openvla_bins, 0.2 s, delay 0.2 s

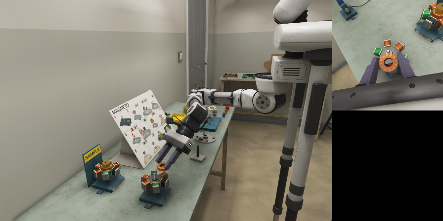R -11 190 783, -59 78 -22, -60 -23 77, 41. Base. Camera 551, -4 -95 -31

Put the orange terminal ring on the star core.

116 132 121 126 128 129 71 128 128 128
